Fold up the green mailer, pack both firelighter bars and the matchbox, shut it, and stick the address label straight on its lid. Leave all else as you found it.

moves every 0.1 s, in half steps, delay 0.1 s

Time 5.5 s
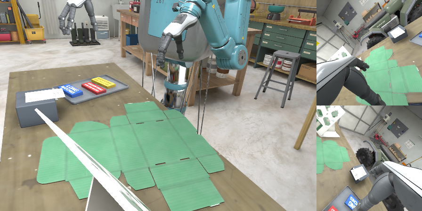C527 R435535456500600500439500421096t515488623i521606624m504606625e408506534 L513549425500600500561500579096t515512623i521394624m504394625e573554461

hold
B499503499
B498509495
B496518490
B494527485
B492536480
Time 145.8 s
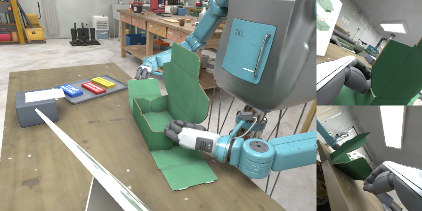C527 R486593464481564425485423438000t515544624i521553625m504550625e552560551 L518584386464519592593510534000t520456619i520443622m506438623e626568367

Rt501510496i499493497m500497498 Lt496511504i500493502m498496502
Rt500501499i500498499m499500500 Lt496511503i500494501
Rt500501499i500499499 Lt496510502i501495501m498495501
Lt496509502
R500502500t500502499 Lt495509502i500497501
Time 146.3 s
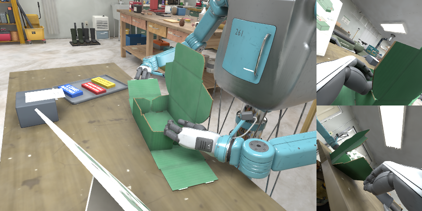C527 R486593464481564425485423438000t515544624i522553625m504550625e552561550 L518584386465518592593510534014t520465622i521435624m506437624e626568367

Ri500498500
Lm498495501
Li500499500
Lt494506500
hold
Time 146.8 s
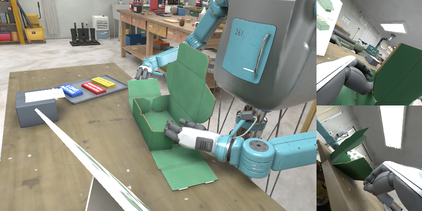C527 R486593464481564425485423438000t515543624i522553626m504550625e553560551 L518584386465518592594509534019t521468624i521433625m506436624e626568367

R501496496t501500500i499500500m500502500
R506484492496502501500t500487502i501512501m500509501e505496509 Lt494506501
R509472487494502502500t501477501i501522501m499528502
R509468481496498501500t501471501i500529500m501529501 L500522500
R508466475498496501500t500476499i499520499m501520499
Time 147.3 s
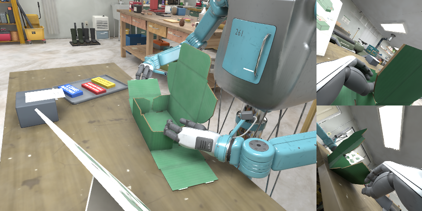C527 R488588462480562424485421440024t515529625i522568627m503567627e553560552 L518584386465518592594509534021t522470624i521432625m506436624e626568366

R507468471496492501500i499512498m501512498
R508470467497490503500i499504499m500506499 L499522498
R509474464497492505500i500503500
R508478462496494507500i500502500
R508484461496492507500
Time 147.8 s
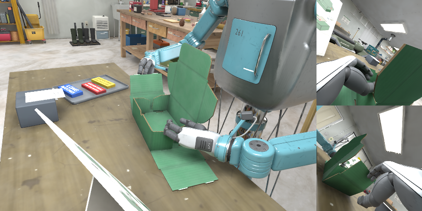C527 R491580454484559421492420441059t515510624i521584625m504584625e550559552 L518584386465518592594510534021t522470624i521432625m506436624e626568367

R507490459496492507500
R506496461498494509500e488506480
R506500461501496510500e489506482
R503502460501498510500e490510478
R503506460499498511500
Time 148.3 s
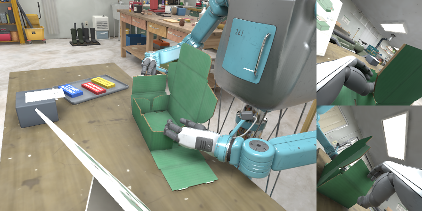C527 R493578444483556419502418443060t515509624i521585625m504584625e548561546 L518584386465518592594510534021t522470624i521432625m506436624e626568367

R502508460499498513500
R500512463501500512500
R499514465502500514500
R497514466502502514500i500499500
R495516468504504515500
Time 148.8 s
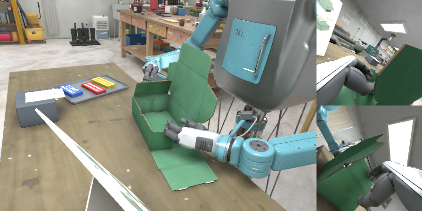C527 R494580434477553419512419443060t515509624i521585625m504584625e547565538 L518584386465518592594510534021t522470624i521432625m506436624e626568367

R496518472508506514500
R497518474509506516500
R495516474511508518500i500499501
R496516476511506518500
R495512481512506515500
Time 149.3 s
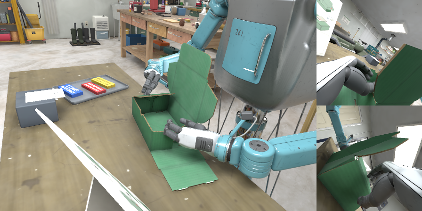C527 R493583428464554424521425437060t515509624i521585626m504584625e548568533 L518584386465518592594510534021t522470624i521432625m506436624e626568367

R493512483514506513500e481490505
R494512487515504510500e470482512
R497514490517502508500i501498500
R498512494514502506500
R497508497
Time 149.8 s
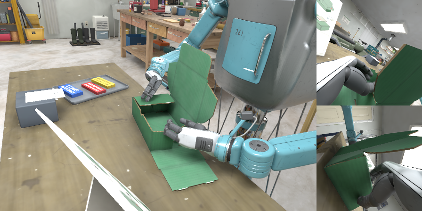C527 R492586425455559433526437427060t515509624i521584626m504584625e542565535 L518584386465518592594510534021t522470624i521432625m506436624e626568367

Ri501499499
hold
R498504499502500499500
Ri500499500
hold
